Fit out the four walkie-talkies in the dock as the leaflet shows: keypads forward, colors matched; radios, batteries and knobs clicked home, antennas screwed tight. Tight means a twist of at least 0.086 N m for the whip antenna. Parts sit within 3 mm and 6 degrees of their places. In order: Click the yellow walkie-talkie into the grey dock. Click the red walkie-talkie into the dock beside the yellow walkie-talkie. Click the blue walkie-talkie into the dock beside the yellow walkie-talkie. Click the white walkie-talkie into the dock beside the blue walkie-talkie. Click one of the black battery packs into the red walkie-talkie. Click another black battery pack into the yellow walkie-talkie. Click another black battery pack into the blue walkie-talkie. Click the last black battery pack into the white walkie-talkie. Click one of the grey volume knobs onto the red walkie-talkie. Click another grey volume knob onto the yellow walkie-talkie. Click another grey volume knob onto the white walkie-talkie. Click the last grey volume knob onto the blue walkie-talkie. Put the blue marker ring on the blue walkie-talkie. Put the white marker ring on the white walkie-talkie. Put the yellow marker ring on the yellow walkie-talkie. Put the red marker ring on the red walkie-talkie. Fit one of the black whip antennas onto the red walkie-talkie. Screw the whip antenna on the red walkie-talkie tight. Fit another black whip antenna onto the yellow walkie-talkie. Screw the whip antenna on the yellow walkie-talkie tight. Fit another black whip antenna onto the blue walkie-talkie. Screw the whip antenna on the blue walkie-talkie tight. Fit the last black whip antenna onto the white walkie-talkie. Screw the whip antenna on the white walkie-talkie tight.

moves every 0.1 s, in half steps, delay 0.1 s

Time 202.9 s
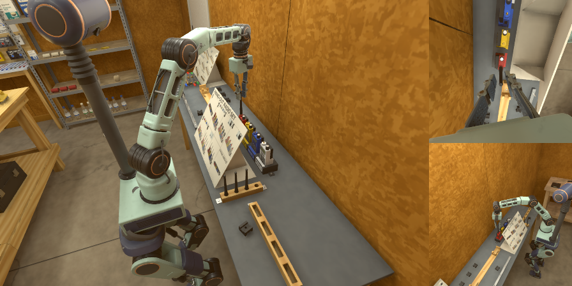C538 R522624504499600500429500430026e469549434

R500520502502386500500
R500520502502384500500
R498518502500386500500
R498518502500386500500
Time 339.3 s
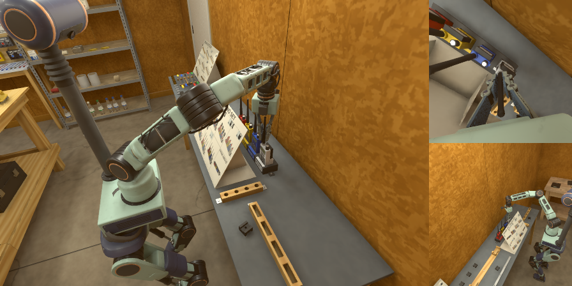C538 R541640441501600500588499452013e485564373

R486500504500620504500
R486500504500618504500
R486500506500616504500
R488500506500618504500e490484520
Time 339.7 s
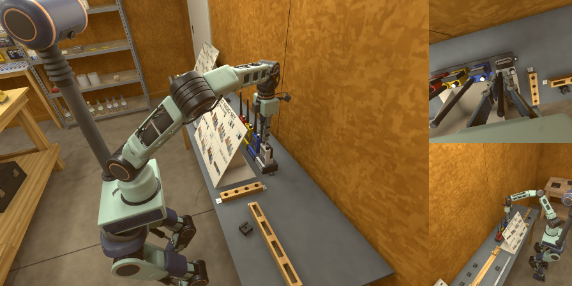C538 R541640441501600500520500402013e481559377

R488500508500616502500e496494512
R490500508500618502500e500500506
R492500508500618502500e504504500
R492500508500618502500e504504500
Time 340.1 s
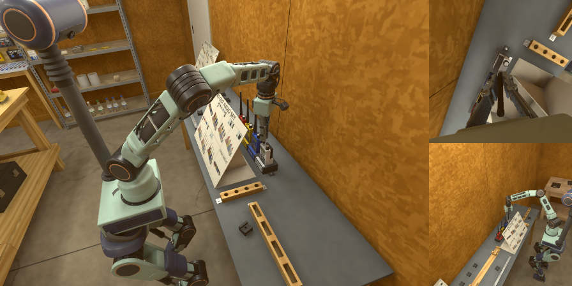C538 R541640442501600500438500422013e480557380

R494500506502620502500e500500502
R496500506502620502500
R496500506500610502500
R496500506500568500500
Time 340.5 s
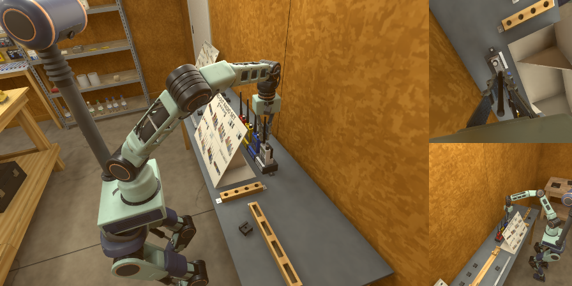C538 R541640442500600500400500497013e479556381

R496500506500528500500
hold
hold
R496500504502500502513
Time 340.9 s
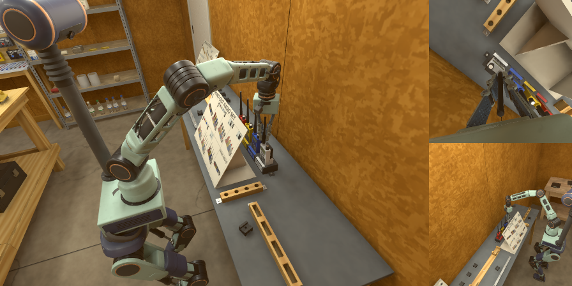C538 R542640442500600500404500527013e478555383

hold
hold
hold
R500500500500494500500
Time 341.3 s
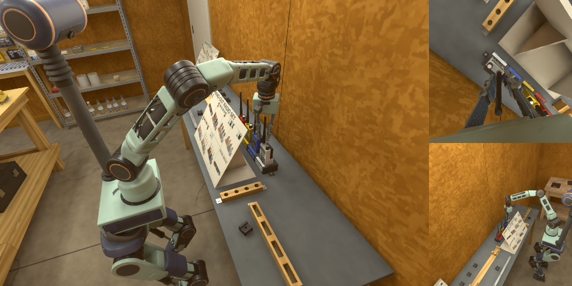C538 R541640442500600501404499527026e478555383

R500500502500454500500
R498500502500410500500
R498500500502388500500
R496502500502384500500
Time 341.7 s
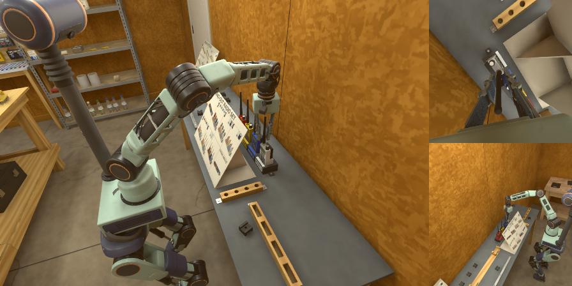C538 R541640443500600500400500493026e480557381

R496500500500386500500
R496500500500384500500
R496500500500384502500
R498500498500386502500
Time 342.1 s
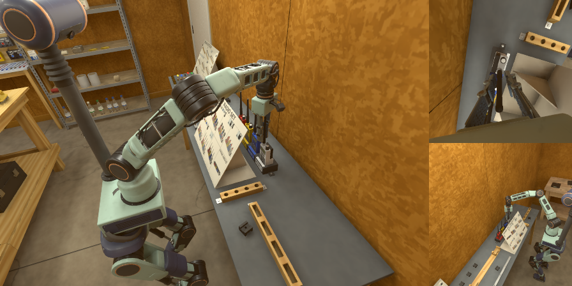C538 R540640443500600500441500419026e484562375

R498500498500386502500
R498500498502384500500
R500502498502384500500
R500502496500386500500
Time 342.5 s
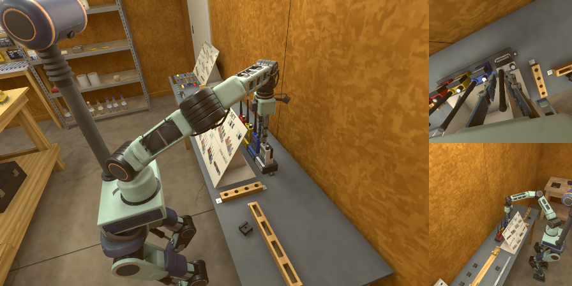C538 R540640442500600500523500403026e488568371

R500500498500384500500
R500500498500384500500
R502500500500384500500
R502500500500384500500
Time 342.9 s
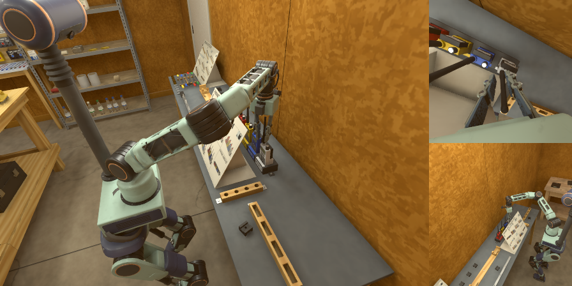C538 R540640441500600500589500455026e491574368

R502500500500384502500
R502500500500384502500e518536494
R504500502500386500500
R504502502500384500500e504508500
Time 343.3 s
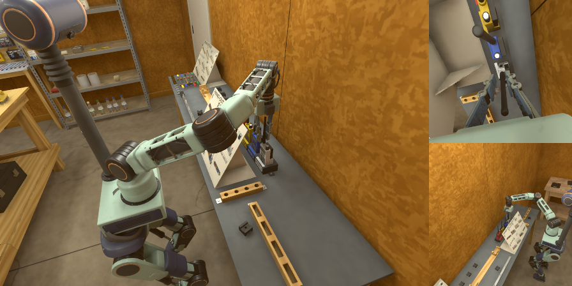C538 R540640441500600500592500538026e495581366

R502502502500384500500
R502500502500384500500e498496502
R504500502500384500500
R502498502500384500500e498494502
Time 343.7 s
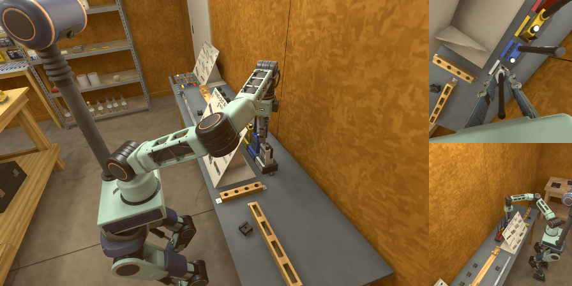C538 R541641441501600500531500595026e496583366

R502500504502384502500
R500500504502392500474
R500502502500432500500
R500500500
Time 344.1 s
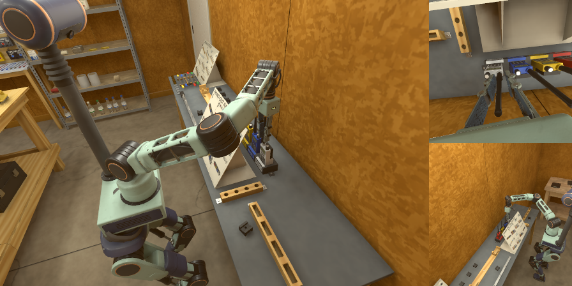C538 R541641442500600501449499586026e497584367

R500498502500496500500
hold
hold
R498496504502508500500
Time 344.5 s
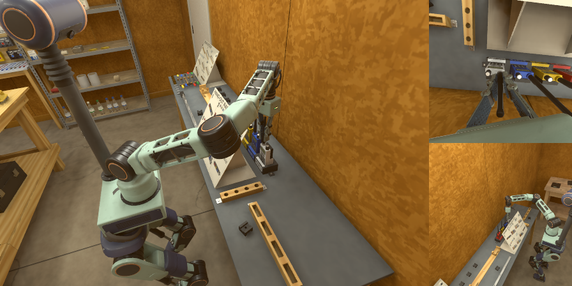C538 R542641441500600500440500580013e497585367

R498498504502548500500
R496498502500592500500
R496498500500614500500
R496498500500620500500
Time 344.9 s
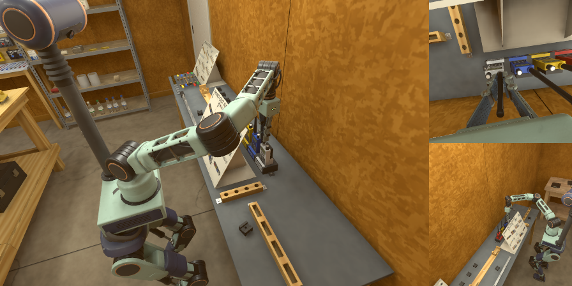C538 R542641441500600500470500595013e496582367

R494498498500620500500
R492498498500618500500
R492498498498618500500
R490498498498618502500
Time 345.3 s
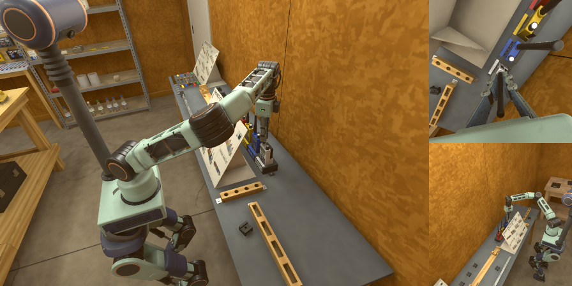C538 R542641441501600501553499585013e492575367

R488498498498618502500
R488498498498618502500
R486498498498618502500
R486498500498620502500
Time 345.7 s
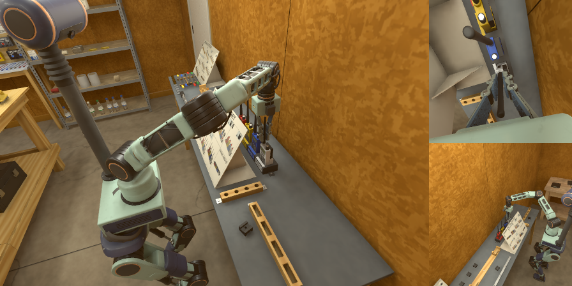C538 R541641441501600500599499515013e488568370

R486498500498620502500
R484498502498618502500
R484498502498618502500
R486498504500618504500
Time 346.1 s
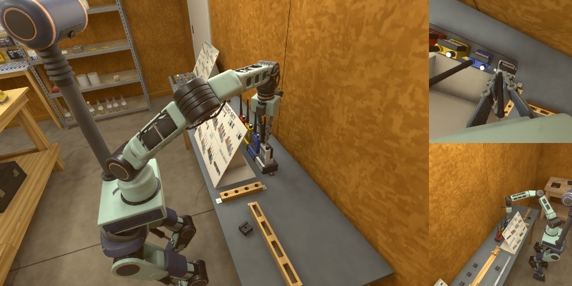C538 R541641441501600500575499434013e484561375

R486498504500618504500
R486498506500620502500
R488498506500618502500e492492514
R488500508500616504500e502504504
